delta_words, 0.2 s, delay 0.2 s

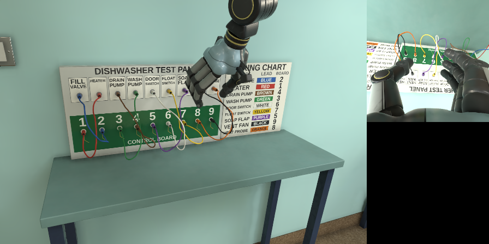R 88 174 747, -23 85 48, -90 0 -43, 73, tips 0 -49 176, 30 47 178, 0 47 178, -30 47 178. Camera 450, 1 34 94, 100 -3 0

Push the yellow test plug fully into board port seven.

R left 5 up 35 away 1 tipnear 7 tipright 3 open 31t500485500i500516500m500515500r500515500
